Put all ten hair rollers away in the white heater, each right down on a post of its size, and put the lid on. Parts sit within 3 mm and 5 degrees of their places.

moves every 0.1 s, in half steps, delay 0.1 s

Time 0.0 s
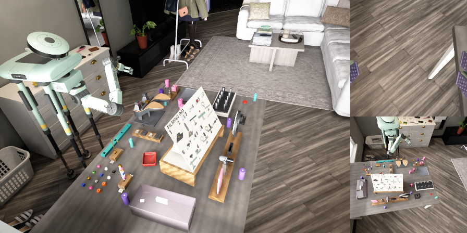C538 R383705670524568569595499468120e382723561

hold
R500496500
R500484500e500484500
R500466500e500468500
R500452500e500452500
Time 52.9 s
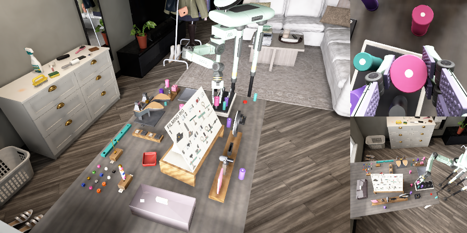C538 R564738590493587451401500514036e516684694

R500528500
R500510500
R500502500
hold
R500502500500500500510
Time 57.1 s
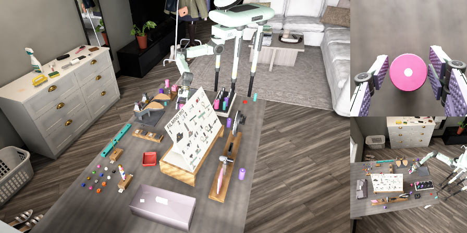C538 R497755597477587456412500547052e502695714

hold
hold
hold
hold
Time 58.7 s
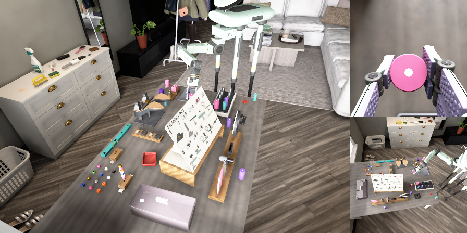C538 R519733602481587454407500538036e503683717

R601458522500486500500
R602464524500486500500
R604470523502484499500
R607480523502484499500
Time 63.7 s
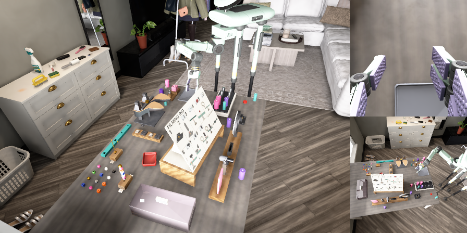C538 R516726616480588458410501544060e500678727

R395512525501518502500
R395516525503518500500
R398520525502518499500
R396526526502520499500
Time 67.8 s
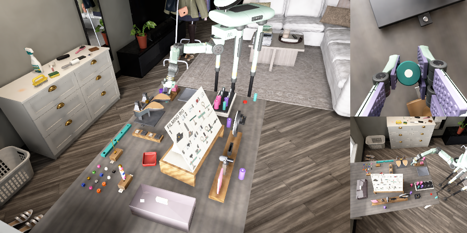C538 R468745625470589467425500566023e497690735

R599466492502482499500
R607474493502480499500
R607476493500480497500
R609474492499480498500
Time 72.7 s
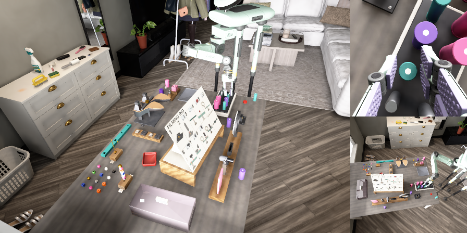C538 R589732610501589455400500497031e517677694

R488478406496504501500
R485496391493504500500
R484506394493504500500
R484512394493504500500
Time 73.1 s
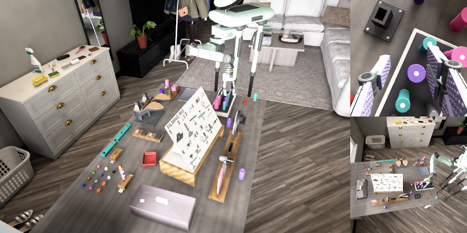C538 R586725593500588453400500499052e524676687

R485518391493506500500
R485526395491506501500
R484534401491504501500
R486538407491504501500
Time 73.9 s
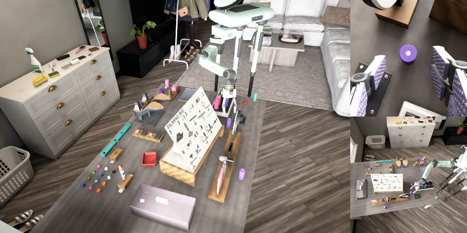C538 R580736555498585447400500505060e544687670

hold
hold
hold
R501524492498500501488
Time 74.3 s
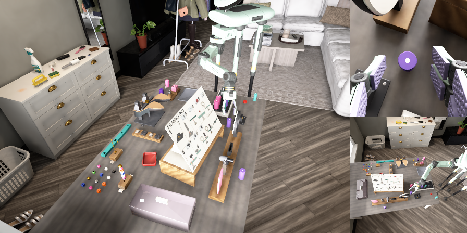C538 R580737553497584446400500506060e546689669

R501550484
R502566482
R500562483
R500554486
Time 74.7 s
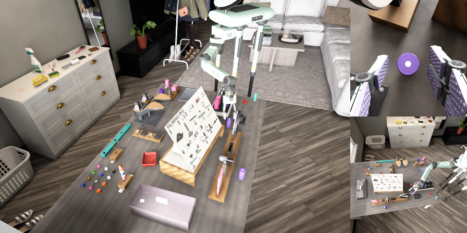C538 R580746550497584445400500506050e548693668

R499542488
R500524493
R500508497
hold
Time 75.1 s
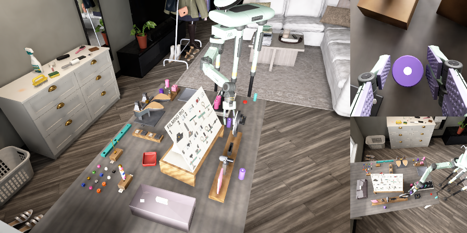C538 R580755548497584445400500506048e551698666

R500500500500500500474
R500500500
hold
hold
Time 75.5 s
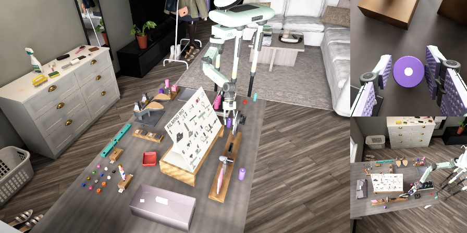C538 R580755548497584445400500506041e551698666

hold
hold
hold
hold
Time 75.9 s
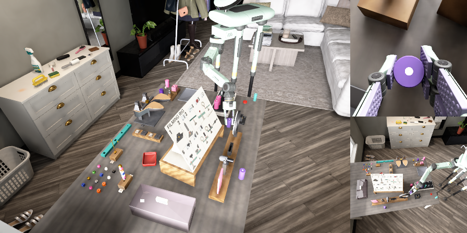C538 R580755548497584445400500506030e551698666

hold
hold
R500474500
R501446504
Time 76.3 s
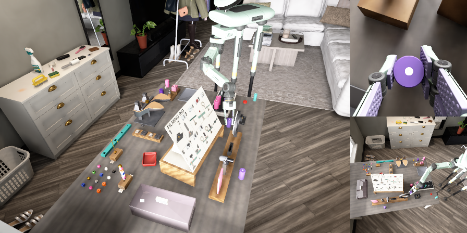C538 R580755548497584445400500506030e551698666

R501422519
R502414538
R500408552
R501412560
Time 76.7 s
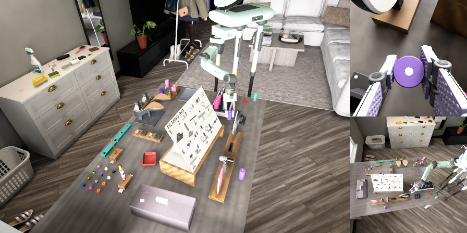C538 R581738553497583445400500506030e546690668

R499420572
R497432583
R494448592502502499500
R494460599502504499500
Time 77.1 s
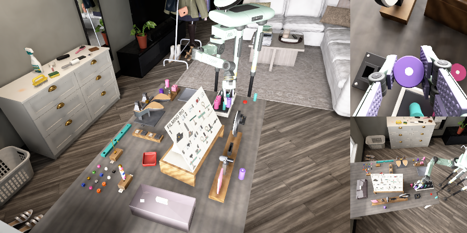C538 R580722568496583444400500506030e535679677

R492474603503506500500
R491480606
R490490607504504499500
R490500607503504498500
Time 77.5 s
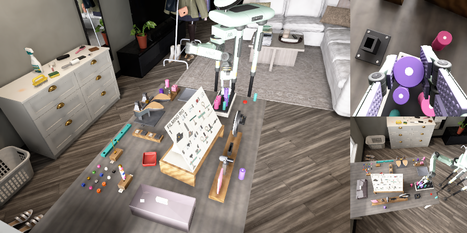C538 R579717590495583444400499509030e523672690

R491510609502504499500
R493518608502504499500
R492528601503504500500
R494532589503504500500e469510546
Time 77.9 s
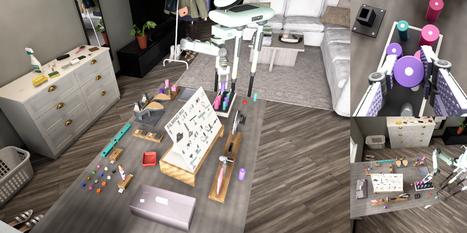C538 R577719612493583445401500512030e513669704

R496532574502504499500e476514536
R497526551e483506529
R498514528e493502515
hold
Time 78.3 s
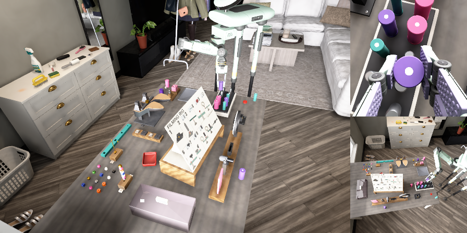C538 R576725626492583445401500514030e508670712

hold
hold
R497504475
R493508451
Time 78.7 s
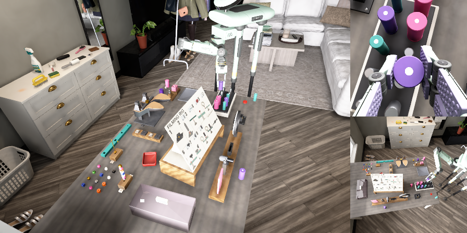C538 R576725626492583445401500514030e508671713

R494518446
R495526462
R498536480
R500544493
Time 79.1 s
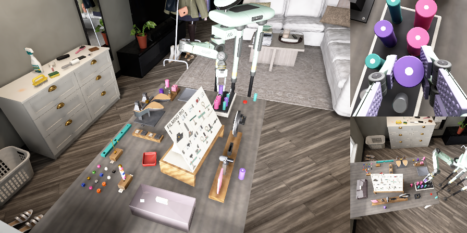C538 R575729616493584446401500514030e510673707

R500552500500500500500
R502554499
R500552500
R500544500
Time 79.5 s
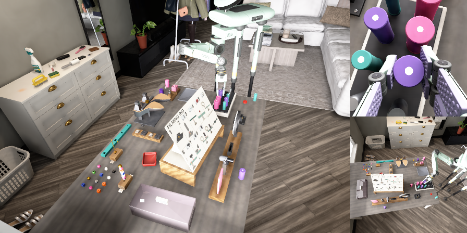C538 R575740616492584446401500514030e509678706

R500528500
R502510499
hold
hold
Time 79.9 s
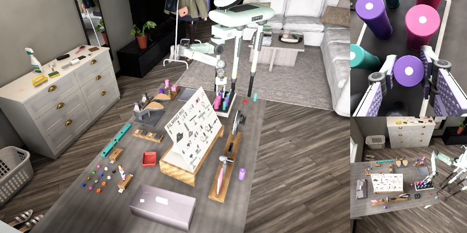C538 R575744616492583445401500514030e509681705

R500504500500500500510
R500504500500500500508
hold
hold
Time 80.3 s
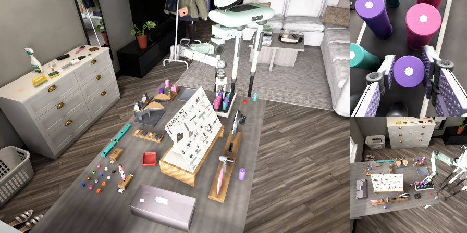C538 R575745616492583445401499514037e509681704

R500484500
R499458498
R496432501
R493410505
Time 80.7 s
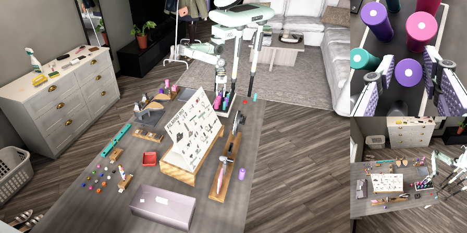C538 R575739616492583445401500514038e509680705

R475420520502506499522
R443456545502516499500
R418488565502522499500
R413506571503524498500
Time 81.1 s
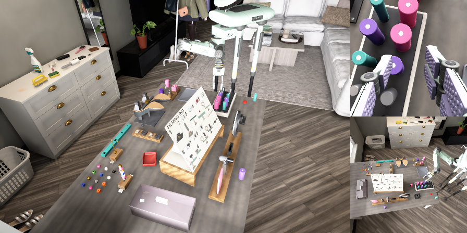C538 R567726623489584447402500521047e507672713

R413510571503524498500
R411514572503524498500
R410512573503524500500
R410512573503524500500
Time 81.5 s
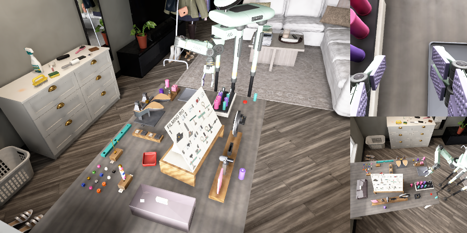C538 R549728638481585450407502537060e500673733

R410512570503524498500
R412512569503522498500
R411512572504522499500
R411510572503524500500
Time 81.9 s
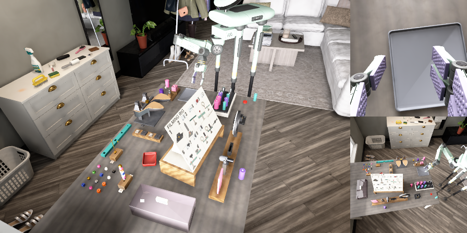C538 R530730653475586455414502552060e498676754

R413510571502524499500
R413512571503524498500
R413512571504524499500
R412510569503524500500
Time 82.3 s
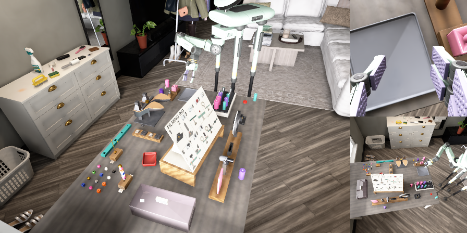C538 R512732668469587462425502566060e501679775

R412510569502522499500
R413510571502522499500
R411510572504524499500
R413510571504524499500
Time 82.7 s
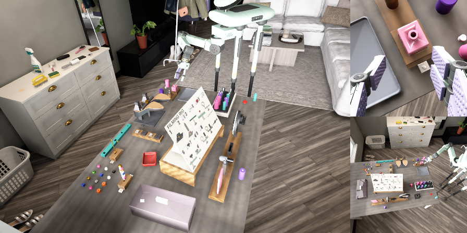C538 R493734683464588468436501577060e507682791

R414510570502524499500
R419510566502522499500
R430508557503518500500
R445506543503514500500
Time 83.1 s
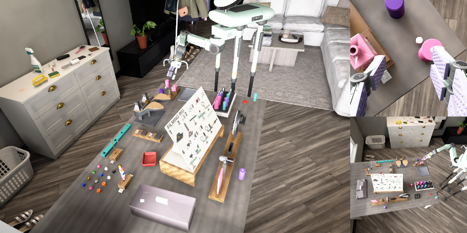C538 R476737697460589476450501586060e512684801

R465504527501510502500
R485502513
hold
hold
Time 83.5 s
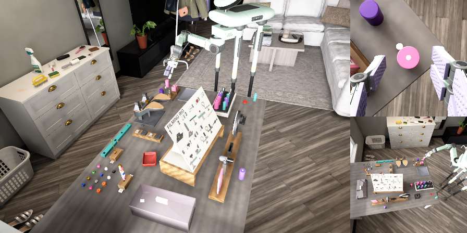C538 R470737702459589479455500589060e514685803

hold
R494524495500500500494
R486550490
R483566490
R484562491
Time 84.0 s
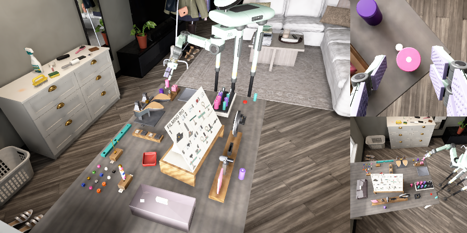C538 R468742701458588479455500589056e513687802

R487552492500500500500
R490544492
R493524497
hold
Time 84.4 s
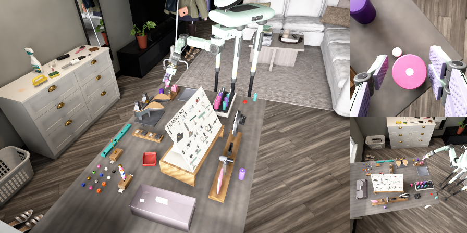C538 R465754699459589479455500589054e511693800

hold
R502500499500500500474
R500500500
hold
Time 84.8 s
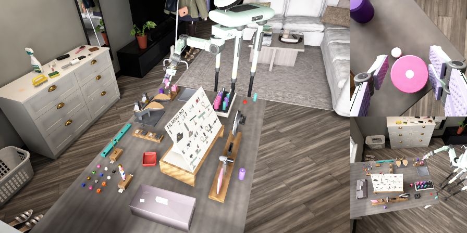C538 R465755699459589479455500589052e511694800

hold
hold
hold
hold
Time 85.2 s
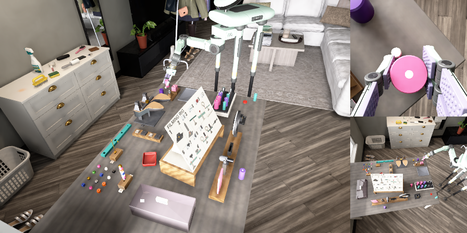C538 R465755699459589479455500589036e511694800

hold
hold
R500500500500500500490
hold
hold
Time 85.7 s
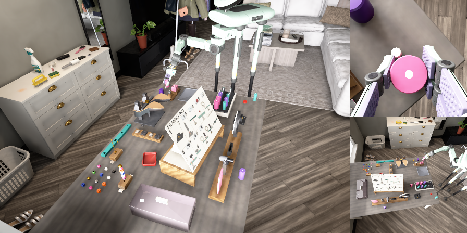C538 R465755699459589479455500589036e511694800

hold
hold
R502472499
R506444498
R522424490500496500500
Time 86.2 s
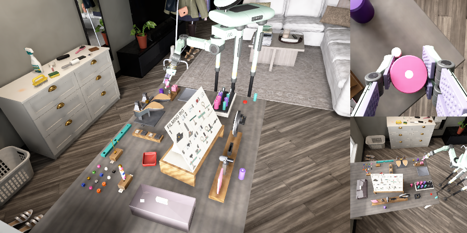C538 R465753699459589479455500589036e511693800

R543422477500490500500
R570440463500480500500
R592466453500474500500
R600484447502474499500
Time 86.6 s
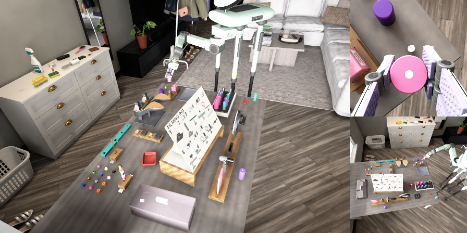C538 R474738695460588476448500586036e511685799

R603488445502472499500
R603490448499472498500
R603488448499474498500
R601488449499474498500
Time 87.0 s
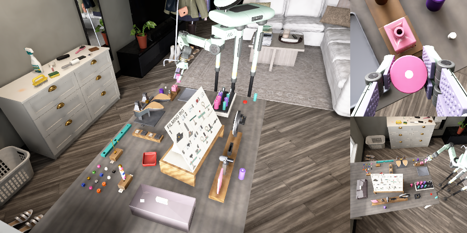C538 R495735684465588469433499574036e508682793

R604488447500472500500
R604488447500472500500
R601488446500474497500
R600490447500474497500
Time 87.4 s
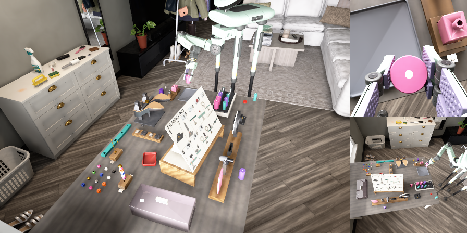C538 R516732673471588463420499560036e503678780

R603490448500472500500
R603488448500472500500
R603486448499472498500
R601488449499474498500
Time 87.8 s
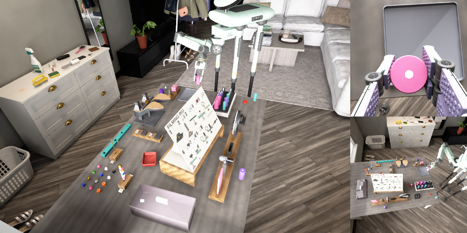C538 R538730662479589459410499543036e499674762

R601488449499474498500
R601488449500474500500
R601488449500474500500
R599488450499474498500
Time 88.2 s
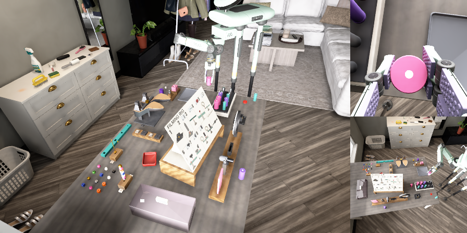C538 R559728651488589456403499526036e500670740

R588490455499476498500
R572490464499480498500
R554492472499486498500
R529496485499492498500
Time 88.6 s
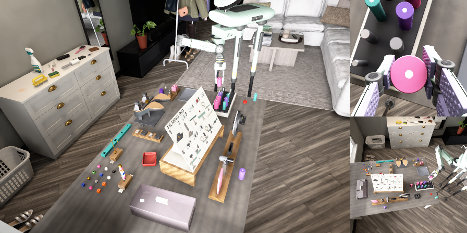C538 R578725641496589454400500509036e506667720

hold
R500500500
hold
R499500496
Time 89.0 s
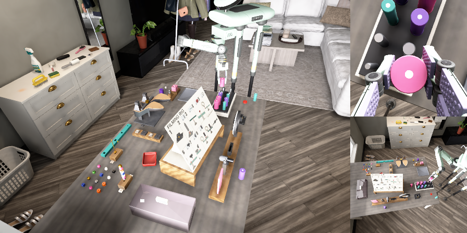C538 R581725639498589454400500505036e507667717

R500502476
R498508455
R497518451
R497526461
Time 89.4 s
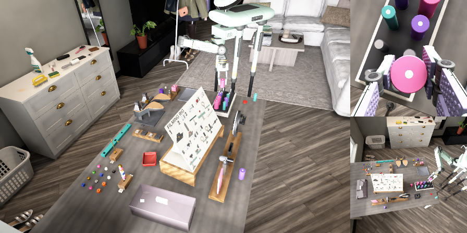C538 R581726635498589454400500505036e508668714

R500534478498500501500
R501542494
R500550500
R502554499
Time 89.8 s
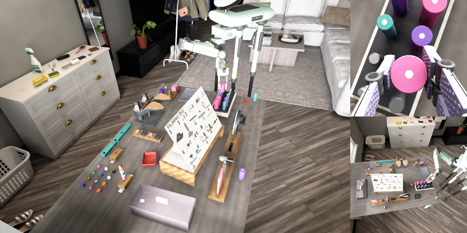C538 R581733629497589454400499505036e509671710

R500552500
R501542502
R501526502
hold
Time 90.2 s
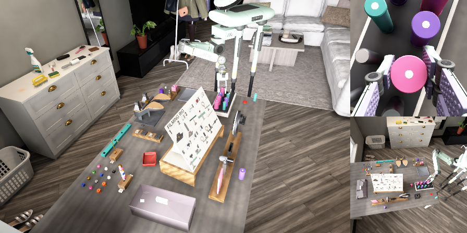C538 R581743629497589454400500505036e508676708

hold
R500504500502500499510
R500504500502500499508
hold
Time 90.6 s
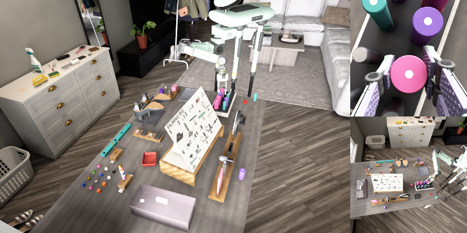C538 R581744629497589454400499505036e508676708

hold
R500494500
R499472498
R499446498
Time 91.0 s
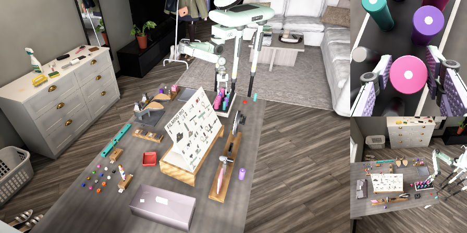C538 R581744629498589454400500505044e508676708

R498422497
R494412487500498500516
R480434458500488500500
R466466426500478500500
